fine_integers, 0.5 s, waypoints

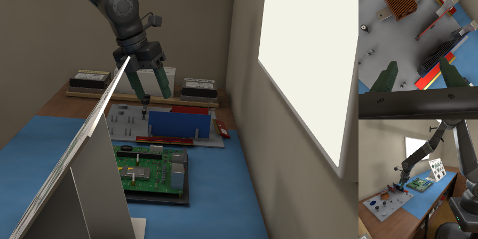R 620 -163 866, 43 -6 -90, 31 -93 21, 70. Base. Camera -111 -1315 1171, 56 79 -26, 83 -56 7
62024,-16322,86633,28854,5319,6365,6959,0,0,0

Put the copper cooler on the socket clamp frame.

75182,-10240,83862,29860,12327,5258,6959,-4,-3,0
